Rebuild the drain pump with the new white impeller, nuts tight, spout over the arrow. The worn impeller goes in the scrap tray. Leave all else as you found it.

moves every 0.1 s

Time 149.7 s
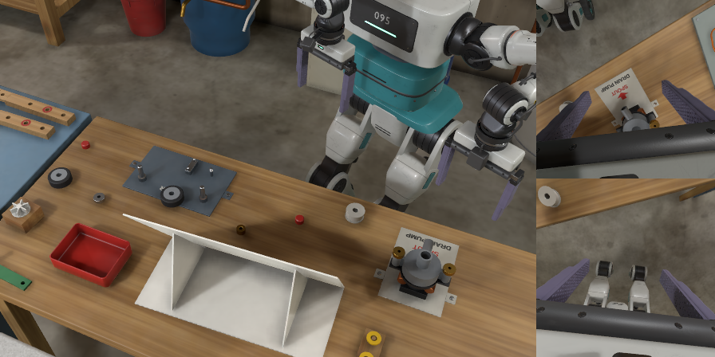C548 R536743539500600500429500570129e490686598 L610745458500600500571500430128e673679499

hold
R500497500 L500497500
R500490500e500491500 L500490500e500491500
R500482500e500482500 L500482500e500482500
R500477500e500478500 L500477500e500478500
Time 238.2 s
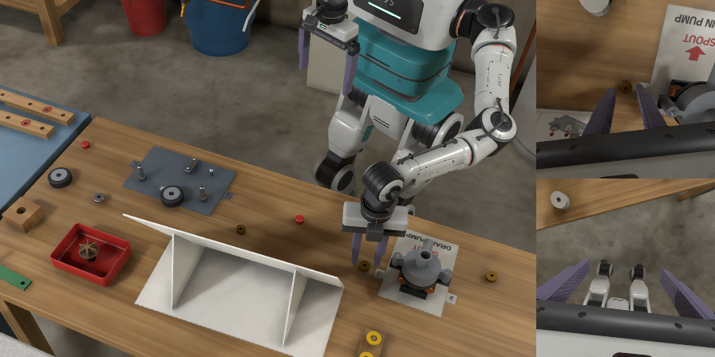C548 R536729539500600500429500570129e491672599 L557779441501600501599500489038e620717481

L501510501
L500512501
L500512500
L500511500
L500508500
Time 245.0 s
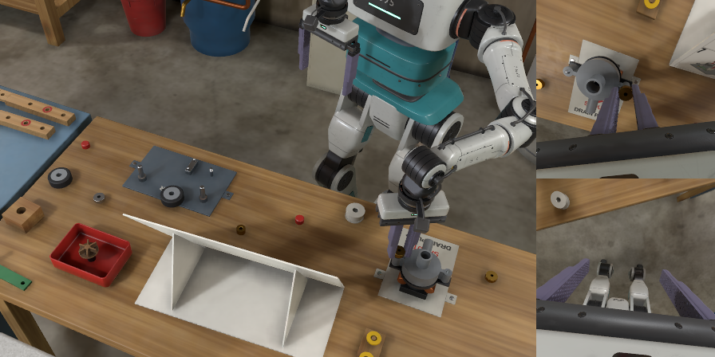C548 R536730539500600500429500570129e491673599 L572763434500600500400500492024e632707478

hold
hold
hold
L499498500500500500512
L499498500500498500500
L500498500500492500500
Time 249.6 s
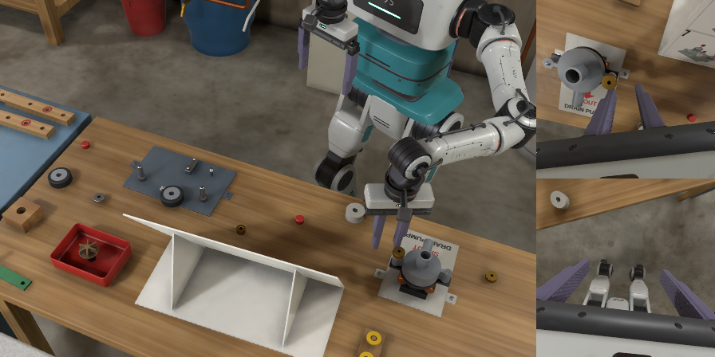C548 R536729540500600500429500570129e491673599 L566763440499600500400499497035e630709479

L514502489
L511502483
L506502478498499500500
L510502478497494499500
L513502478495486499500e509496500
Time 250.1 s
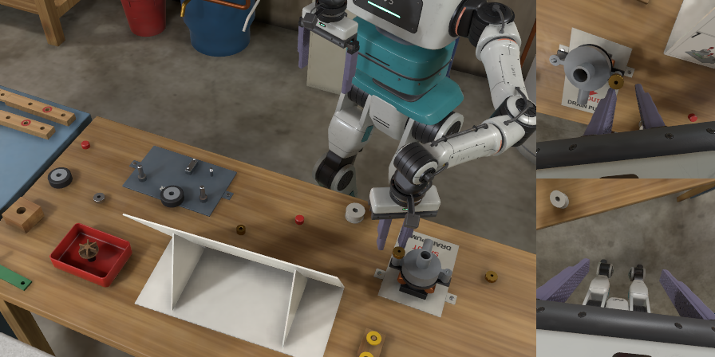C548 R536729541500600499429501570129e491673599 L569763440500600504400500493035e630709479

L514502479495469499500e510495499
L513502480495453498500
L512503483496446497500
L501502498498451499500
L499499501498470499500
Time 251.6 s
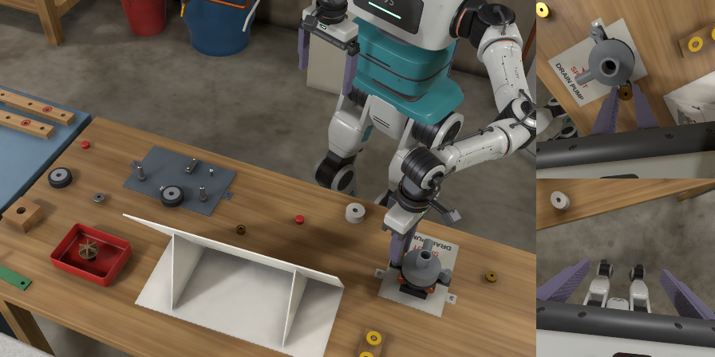C548 R536730539500600500429500570129e491672599 L572763435500600500431500428024e632709478

L500500500500534500500
L500500500500538500500
L500500500500539500500
L499500500500537500500e501497500
L500500500500533500500
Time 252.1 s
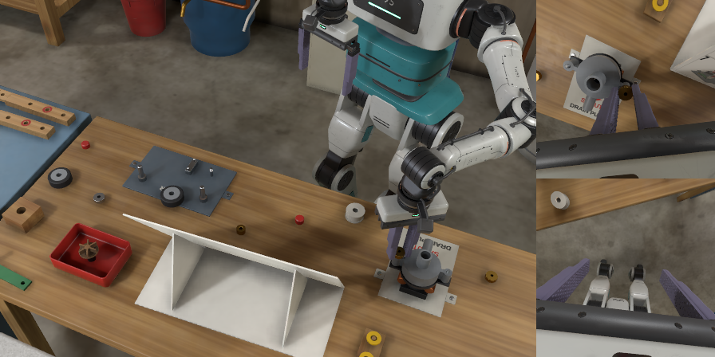C548 R536730539500600500429500570129e491673599 L572763435500600500401500488024e632708478

L500500500500526500500
L500500500500519500500
L500500500500511500500
hold
L500500500500502500500
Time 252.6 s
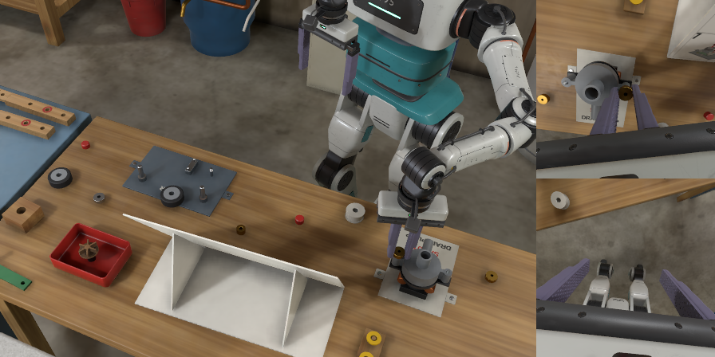C548 R536730539500600500429500570129e491673599 L572763434500600500401500510024e632708478

hold
L500500500500501500514
hold
hold
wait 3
L500499500
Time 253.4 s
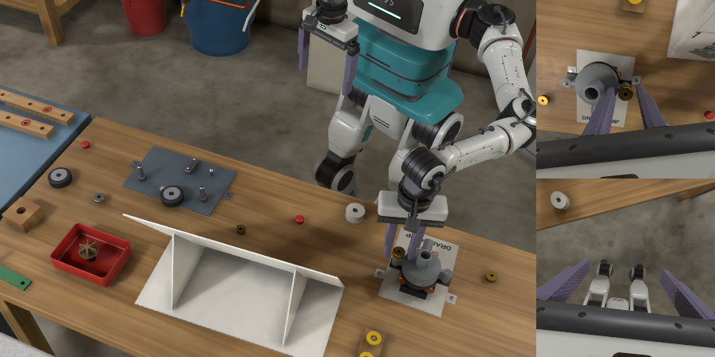C548 R536730539500600500429500570129e491673599 L572763435500600500401500511038e632708478

L500492500500498500500
L500484500500494500500
L504479500500481500500
L510478500500468500500
L524485500500457500500e521495500
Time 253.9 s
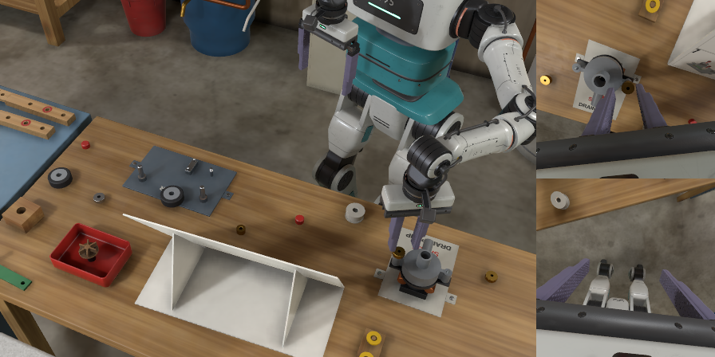C548 R536730539500600500429500570129e491673599 L573756435500600500401500490038e633705478

L537493501500449500500e534498501
L544497501500446500500e538502503
L545499501501446500500e539502506
L546501500501447500500
L546501500501447500500
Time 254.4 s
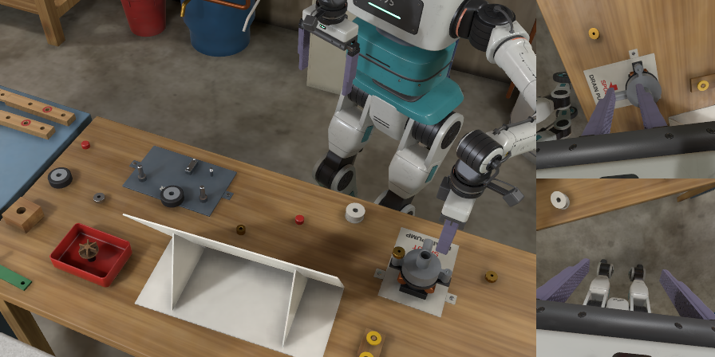C548 R536730539500600500429500570129e491673599 L595753435500600499453500412038e654705480

L546500501500446500500
L546501501500446500500
L542506501501446500500
L536513500501446500500
R500500500 L527526500501446500500
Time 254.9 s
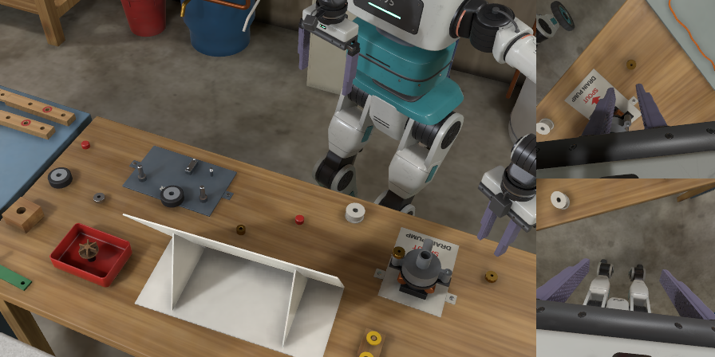C548 R536730539500600500429500570129e491673599 L621756435500600500560500420038e672706488

L520536500501447500500
L513542500500448499500
L507542500500452499500
L503532500500464500500
L501521500500477501500
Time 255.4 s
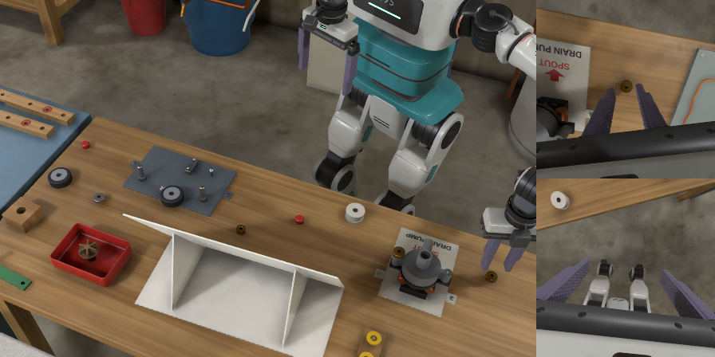C548 R536730539500600500429500570129e491673599 L628776435500600501600500498038e677708491

L500510500500489500500e501497500
hold
L500499500
L501500501500500500500
L500500500
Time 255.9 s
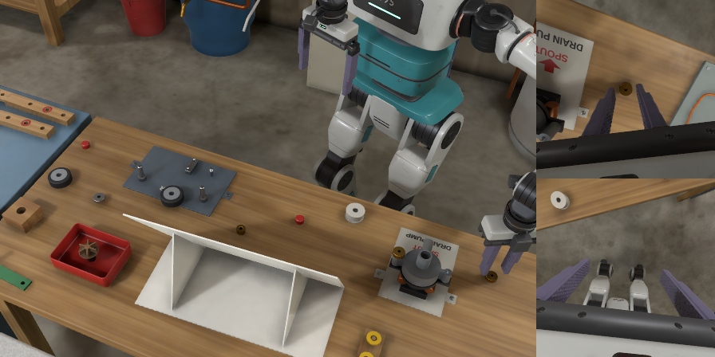C548 R536729539500600500429500570129e491673599 L628779435500600501600500508038e677707491

L500502500
L500509499
L500515498
L500515498
L500512499
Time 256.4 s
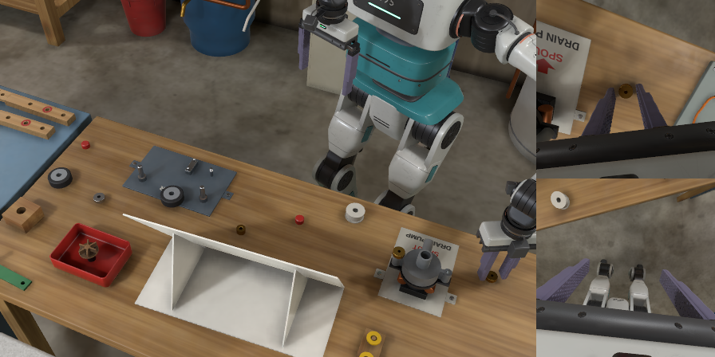C548 R536730539500600500429500570129e491673599 L628784434500600501600500508038e676709490

L500507500
hold
hold
L500500500500500500462
hold
hold
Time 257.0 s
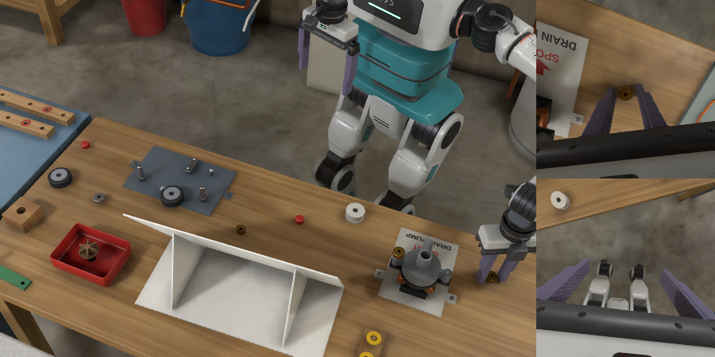C548 R536729539500600500429500570129e491673599 L628786434500600501600500508035e676709490

hold
hold
hold
L500498500
L500492500500498500500
L500483500500493500500
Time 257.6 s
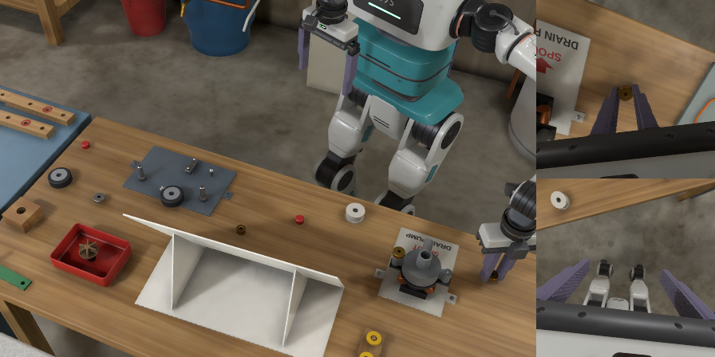C548 R536730539500600500429500570129e491673599 L628785434500600501600500509024e676709490

L499472500500481500500
L497463499500467500500
L492459497500455500500
L486460496500447500500
L479468493500444500500
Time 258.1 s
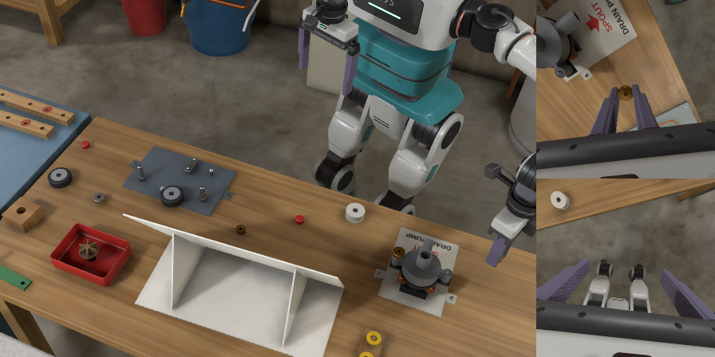C548 R536729539500600500429500570129e491673599 L623763433500600500563500577024e674707489

L472477490500443500500
L465487488500443500500
L460494487500445500500e462500485
L460499487499451500500e461497486
L463501487499460500500
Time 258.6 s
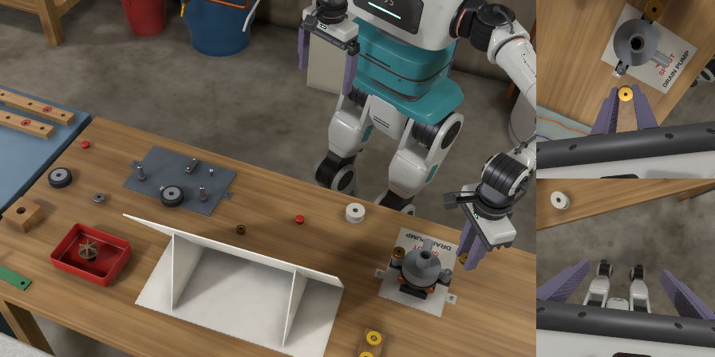C548 R536729539500600500429500570129e491672599 L603758426500600501469499595024e655707481

L473504491499475500500
L485506495499489500500
L494505498
L499502499
L500500500500500500500
L500500500
hold
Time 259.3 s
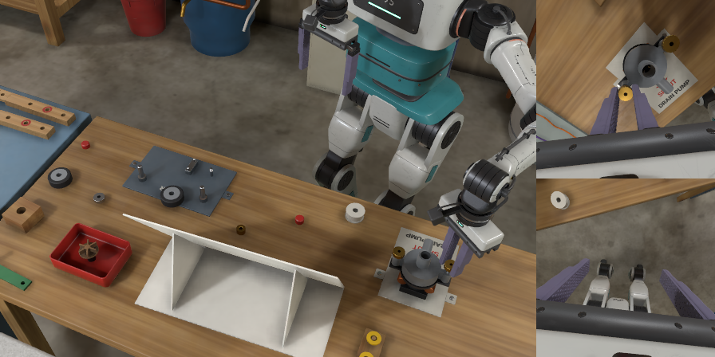C548 R536730539500600500429500570129e491672599 L597760424500600500454500589024e646708479

L500502500
L499504500
L500504500
L500504500
L500503500
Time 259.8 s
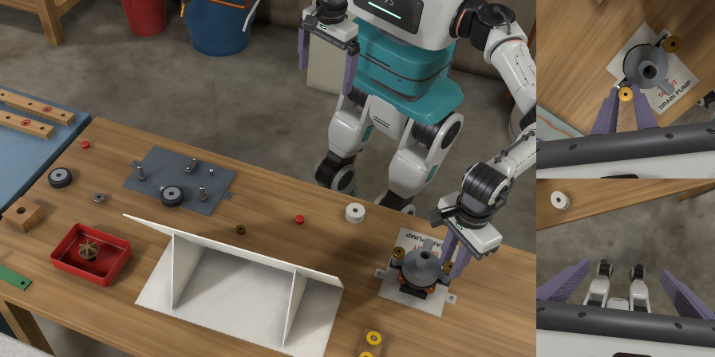C548 R536730539500600500429500570129e491672599 L597762424500600500454500589024e646708479

L499502500500501501500
L499501500500509500500
L499501500500521500500
L499501500500536500500
L499501500500549500500
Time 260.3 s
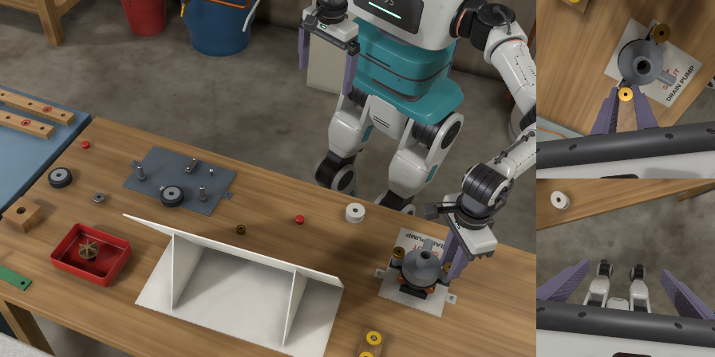C548 R536729539500600500429500570129e491672599 L597763424500600500484500599024e646709479

L499501500500554500500
L500501500500555500500
L500501500500556500500e502497500
L499501500500555500500
L499501500501555500500
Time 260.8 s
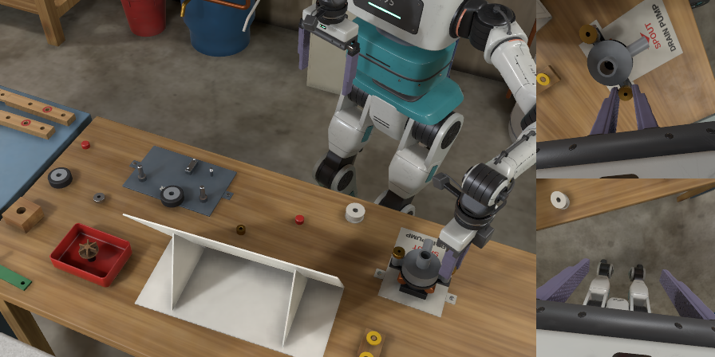C548 R536730539500600500429500570129e491673599 L597763424500600500577500563024e647708479

L500501500500555500500
L500501500500555500500e500497499
L500501500500555500500
L500501500500555500500
L500501500500555500500
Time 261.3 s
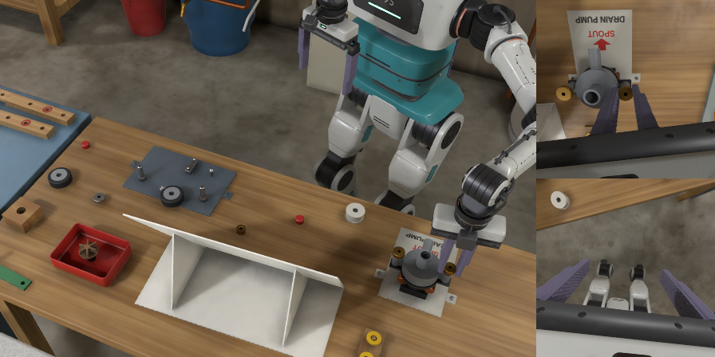C548 R536729539500600500429500570129e491672599 L597763424500600500593500464024e647707479

L500501500500556500500
L500501500500556499500e500497500
L500501500500555500500
L500501500500555500500
L500501500500555500500
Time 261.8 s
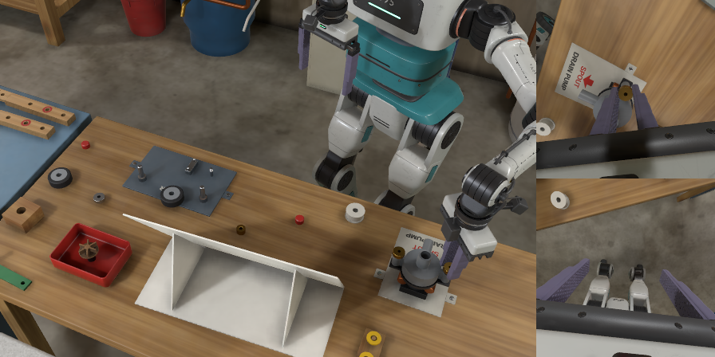C548 R536730539500600500429500570129e491673599 L597763424500600500514500401024e647706479

L500501500500555500500
L500501500500555500500e501497500
L500501500500555500500
L500500500500555500500
L500499500500555500500
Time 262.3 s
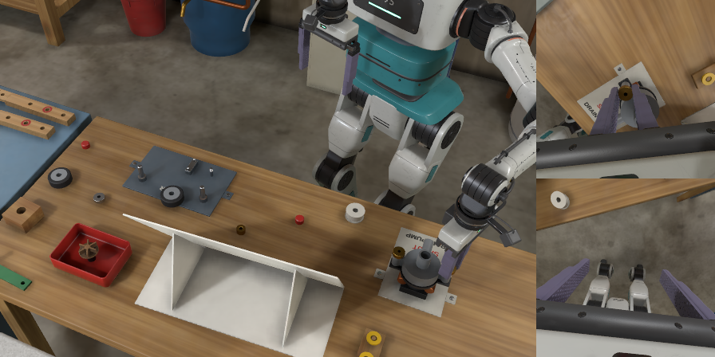C548 R536730539500600500429500570129e491672599 L597763424500600500421500439024e647706479

L500498500500555500500
L500498500500551500500e501496500
L499497500500532500500
L499497500500511500500
hold
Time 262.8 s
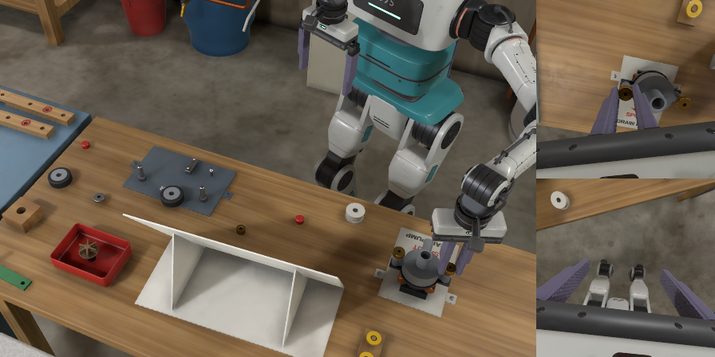C548 R536729539500600500429500570129e491673599 L597763424500600500400500505024e647705479

hold
L500497500499500500512
L500497500499498500500
L500498500500492500500
L500498500500488500500
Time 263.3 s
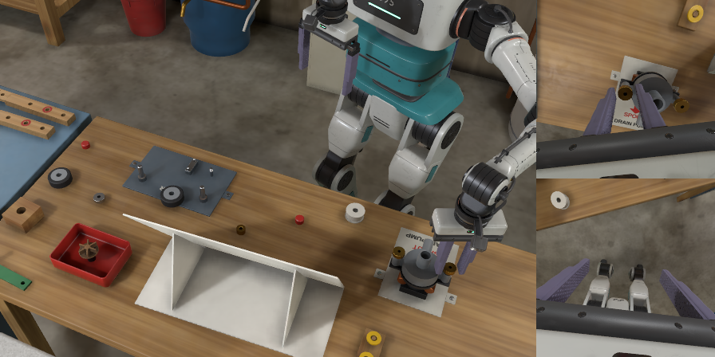C548 R536729539500600500429500570129e491673599 L597762424500600500400500500036e647705479

L505500501500491500500
L509501502
L506501506
L502501511
L505501514
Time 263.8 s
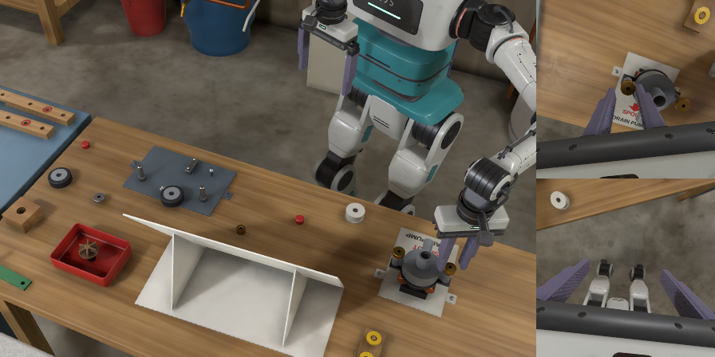C548 R536730539500600500429500570129e491673599 L598762427499600499400499492037e651705480

L510501512
L515501508
L518501502
L517501495
L514501490
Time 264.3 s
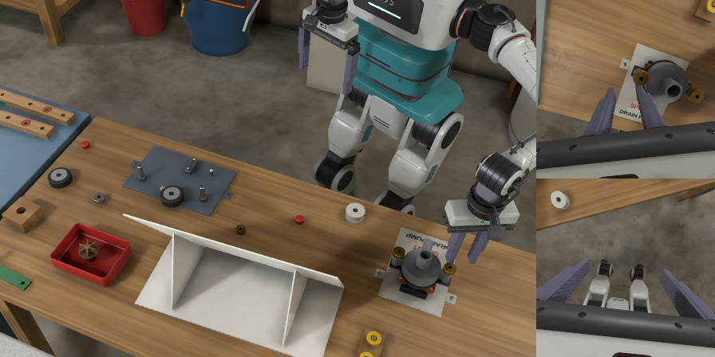C548 R536729540500600500429500570129e491673599 L604762430499600501400499493036e658706482

L509501485
L505502480
L498502482
L496502485
L493501486
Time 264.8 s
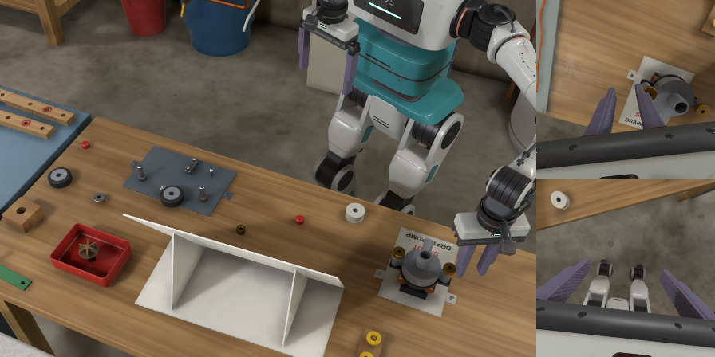C548 R536729539500600500429500570129e491673598 L607762422500600501400500492035e654705480

R499500500 L489502487
L483502492
L481502499
R500500500 L485501505
L487502511
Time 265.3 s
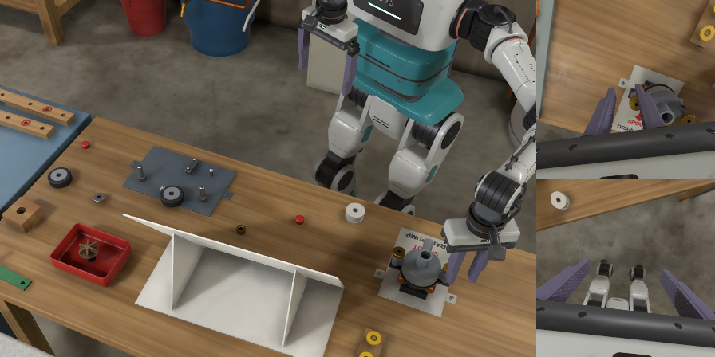C548 R536730539500600500429500570129e491673599 L601762419500600498400499491036e647705479

L491502516
L498502518
L501501516
L502501515
L505501514
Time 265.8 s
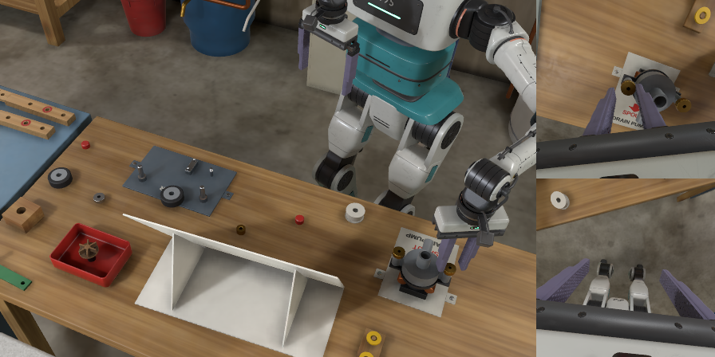C548 R536730539500600500429500570129e491673599 L598763427499600499400499492037e651706480

L510501513
L515501508e515496504
L519501502
L517502495
L512502490
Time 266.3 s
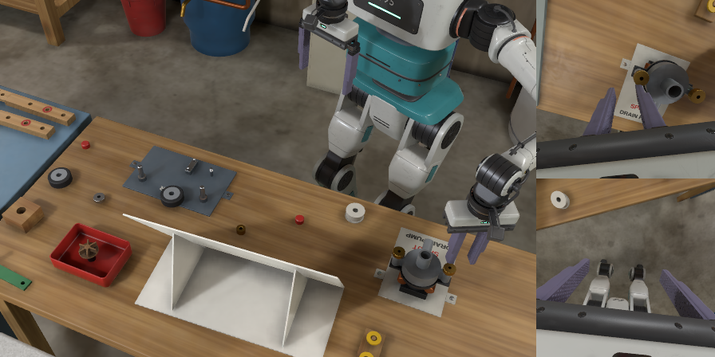C548 R536729540500600500429500570129e491673599 L605763430499600501400499493036e658705482

L509502485
L505502480
L499502482
L496502485
L493502486
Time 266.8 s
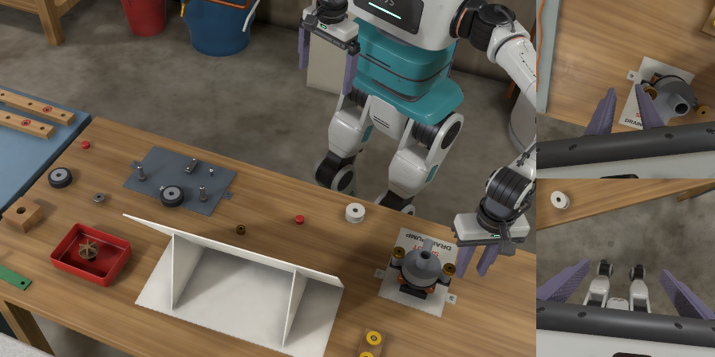C548 R536729539500600500429500570129e491673598 L607763422500600501400500492035e654705480

L489502488
L485502492
L482502498
L483502505
L486502511
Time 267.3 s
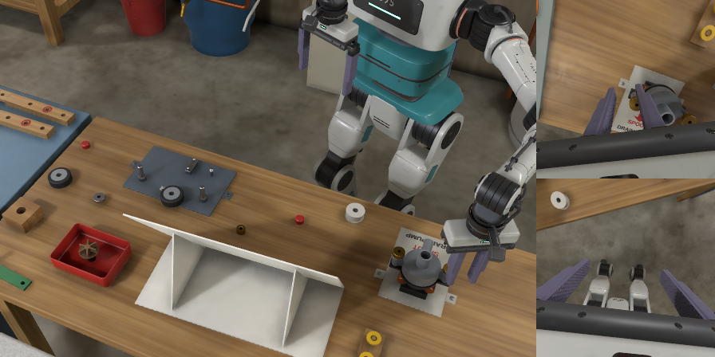C548 R536730539500600500429500570129e491673599 L602763418500600499400500491036e647705479

L491502516
L497501517502500499500
L497501511501495500500
L494501504501487500500
L494501500501470500500
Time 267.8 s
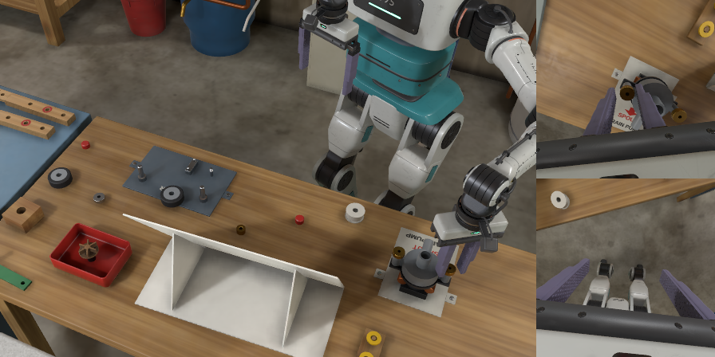C548 R536729539500600500429500570129e491673599 L597763424500600499403500475036e648706479

L497500500500454500500
L500500501500447500500e499499499
L501500500500450500500
L500500500500469500500
hold
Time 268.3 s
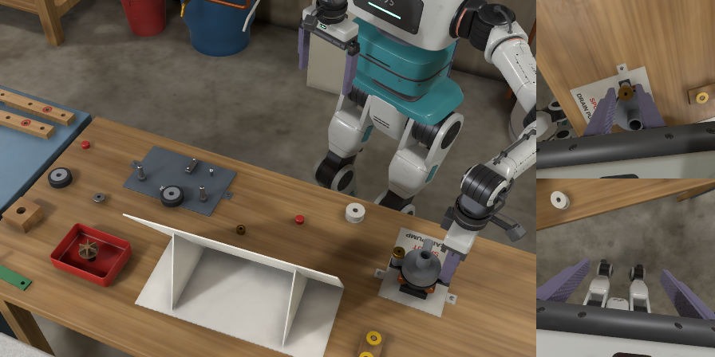C548 R536729539500600500429500570129e491672599 L597763424500600499446500416036e647706479

hold
L500500500500500500500
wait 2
L500500500500501500464
L500500500500502500500
L500500500500507500500
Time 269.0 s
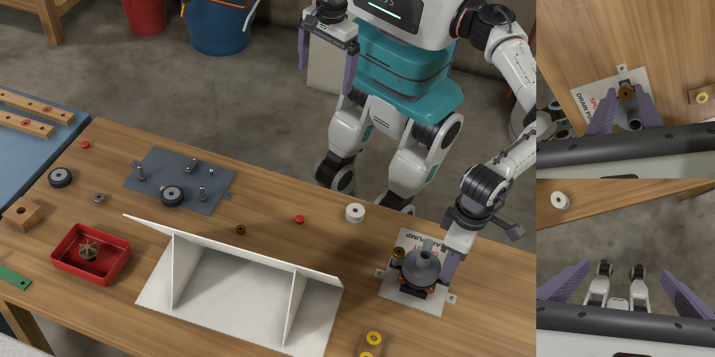C548 R536729539500600500429500570129e491673599 L597763424500600499447500415034e647706479

L500500500500516500500
L500500500500532500500
L500500500500546500500
L500500500500552500500
L500500500500550500500e500496499
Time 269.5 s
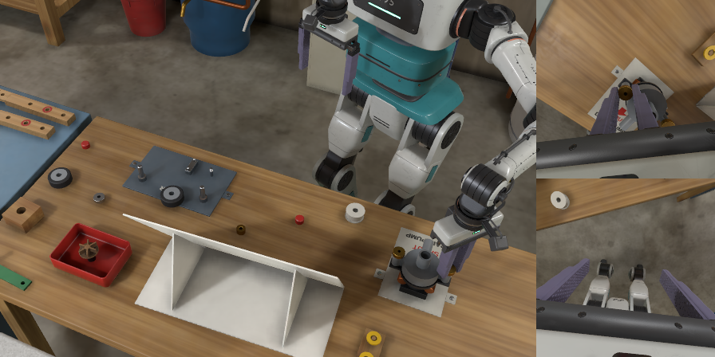C548 R536729539500600500429500570129e491673599 L597763424500600500410500456024e647706479

L500500500500532500500
hold
L500500500500503500500
hold
L500500500500501500521
hold
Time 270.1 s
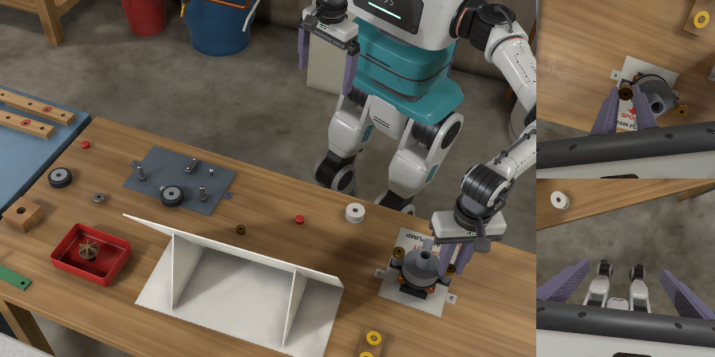C548 R536729539500600500429500570129e491672599 L597763424500600500400500492024e648705479

hold
hold
hold
hold
L500499500
L500492500
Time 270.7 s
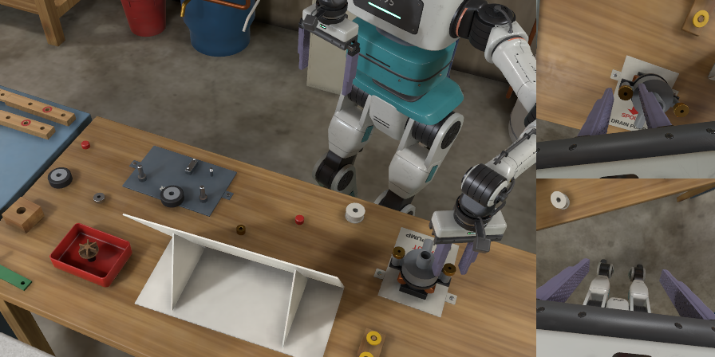C548 R536729539500600500429500570129e491672599 L597763424500600500400500493045e648705479

L500483500500498500500
L503471499500494500500
L508462498500489500500
L519465496500485500500
L531472494500482500500
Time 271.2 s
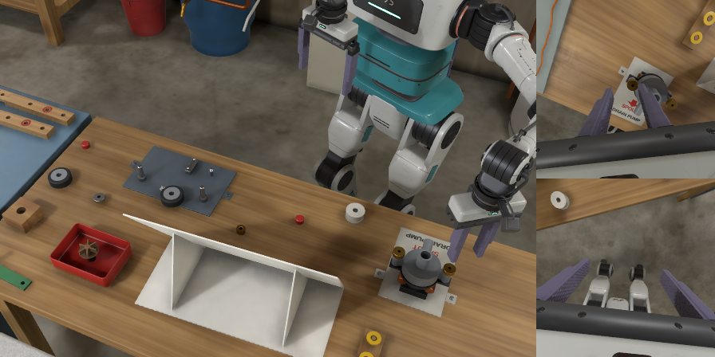C548 R536729539500600500429500570129e491672599 L603746423500600499403500474045e648700479

L539482492500482500500
L540491491500483500500
L532497493501487500500
L521499495500493499500
L510500497500497499500
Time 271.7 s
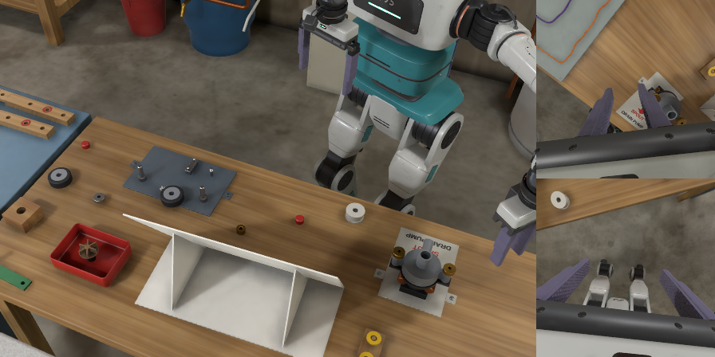C548 R536729539500600500429500570129e491672599 L619742419500600500412500452045e655698481

L503500500
hold
hold
hold
hold
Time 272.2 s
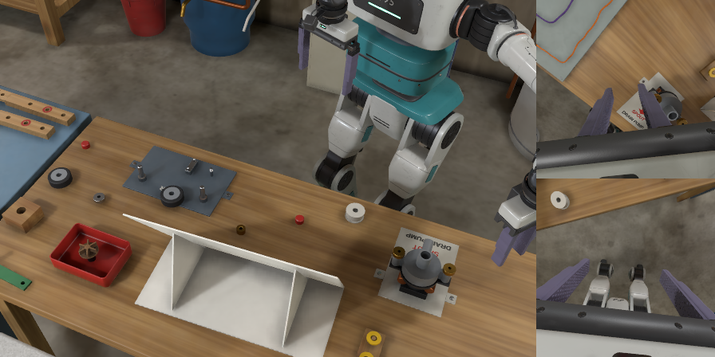C548 R536729539500600500429500570129e491672599 L620742419500600500412500452045e656698481

hold
hold
hold
hold
hold
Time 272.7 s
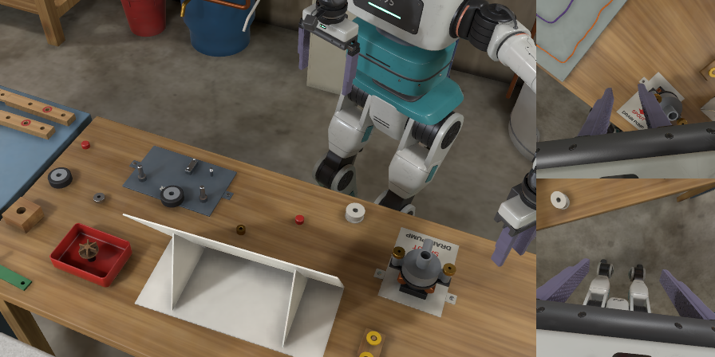C548 R536729539500600500429500570129e491672599 L620742419500600500412500452045e656698481

done
